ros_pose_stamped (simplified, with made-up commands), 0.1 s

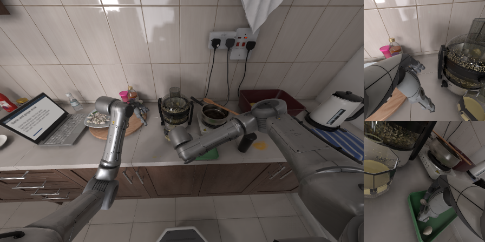R 542 -75 8, 0 0 -100, 70 -72 0, 7, tips 17 34 122, 18 69 124, 6 47 80, -11 44 71. L 685 176 133, 8 -50 -86, -99 -15 -1, 101, tips 9 7 134, 25 -110 136, 6 -110 136, -11 -110 132. Base. Head -3 43. Camera 139 -4 598, 73 -4 -68, -5 -100 0
right_pose: {position: {x: 0.5415, y: -0.0751, z: 0.0081}, orientation: {x: 0.927, y: 0.376, z: 0.002, w: 0.000}}
right_gripper: {position: 0.0073}
right_thumb: {thumb_x: 0.0170, thumb_y: 0.0343, thumb_z: 0.1222}
right_index: {index_x: 0.0183, index_y: 0.0689, index_z: 0.1238}
right_middle: {middle_x: 0.0064, middle_y: 0.0468, middle_z: 0.0801}
right_ring: {ring_x: -0.0106, ring_y: 0.0436, ring_z: 0.0709}
left_pose: {position: {x: 0.6853, y: 0.1764, z: 0.1325}, orientation: {x: 0.732, y: -0.630, z: 0.199, w: 0.168}}
left_gripper: {position: 0.1009}
left_thumb: {thumb_x: 0.0092, thumb_y: 0.0072, thumb_z: 0.1337}
left_index: {index_x: 0.0247, index_y: -0.1099, index_z: 0.1356}
left_middle: {middle_x: 0.0060, middle_y: -0.1097, middle_z: 0.1355}
left_ring: {ring_x: -0.0112, ring_y: -0.1101, ring_z: 0.1315}
base: {forward: 0.0000, left: 0.0000, turn_left: 0.000}
head: {pan: -0.051, tilt: 0.749}

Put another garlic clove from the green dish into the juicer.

right_pose: {position: {x: 0.5416, y: -0.0754, z: 0.0082}, orientation: {x: 0.927, y: 0.376, z: 0.002, w: 0.000}}
right_gripper: {position: 0.0007}
right_thumb: {thumb_x: 0.0180, thumb_y: 0.0393, thumb_z: 0.1222}
right_index: {index_x: 0.0193, index_y: 0.0639, index_z: 0.1238}
right_middle: {middle_x: 0.0063, middle_y: 0.0470, middle_z: 0.0797}
right_ring: {ring_x: -0.0106, ring_y: 0.0434, ring_z: 0.0701}
left_pose: {position: {x: 0.6854, y: 0.1763, z: 0.1325}, orientation: {x: 0.732, y: -0.630, z: 0.199, w: 0.168}}
left_gripper: {position: 0.1008}
left_thumb: {thumb_x: 0.0095, thumb_y: 0.0081, thumb_z: 0.1336}
left_index: {index_x: 0.0246, index_y: -0.1097, index_z: 0.1357}
left_middle: {middle_x: 0.0060, middle_y: -0.1104, middle_z: 0.1355}
left_ring: {ring_x: -0.0112, ring_y: -0.1104, ring_z: 0.1316}
base: {forward: 0.0000, left: 0.0002, turn_left: 0.000}
